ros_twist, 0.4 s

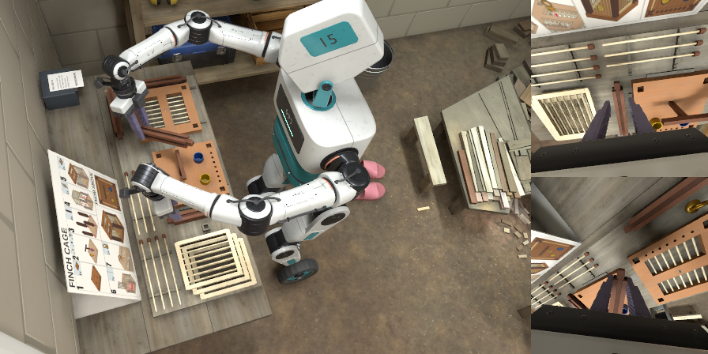R 556 -192 989, -16 27 -95, -67 -73 -9, 30. L 523 98 959, -26 0 -97, 1 -100 0, 42. Base. Camera 612 706 2328, -26 -41 -87, -94 32 12

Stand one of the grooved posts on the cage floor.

right_twist: {linear: {x: -0.037, y: 0.001, z: 0.042}, angular: {x: 0.09, y: 0.38, z: -0.61}}
right_gripper: {position: 0.000}
left_twist: {linear: {x: 0.005, y: 0.004, z: -0.020}, angular: {x: 0.01, y: 0.00, z: -0.03}}
left_gripper: {position: 0.042}
cmd_vel: {linear: {x: 0.000, y: 0.000}, angular: {z: 0.000}}
